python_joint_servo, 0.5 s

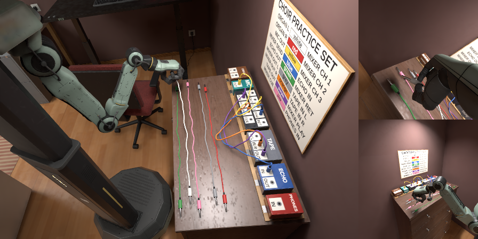R joints 33 5 137 -16 -95 3, 448 -302 88, 4 -24 -97, 67 -71 20, 0, tips 22 44 128, 25 69 130, 8 54 75, -13 51 67. Torso joints 682. Base. Camera -319 -712 797, 57 32 -76, 36 -92 -12
arm.servo_j([0.585, 0.086, 2.389, -0.279, -1.651, 0.050])
arm.gripper.move(0.000)
arm.move_thumb(0.022, 0.044, 0.128)
arm.move_index(0.025, 0.069, 0.130)
arm.move_middle(0.008, 0.054, 0.075)
arm.move_ring(-0.013, 0.051, 0.067)
torso.move(0.682)
base.move(0.000, 0.000, 0.000)

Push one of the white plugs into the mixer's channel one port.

arm.servo_j([0.444, 0.043, 2.438, -0.430, -1.573, -0.227])
arm.move_thumb(0.025, 0.063, 0.117)
arm.move_index(0.029, 0.051, 0.118)
arm.move_middle(0.008, 0.055, 0.075)
arm.move_ring(-0.013, 0.051, 0.068)
base.move(0.000, 0.000, 0.001)
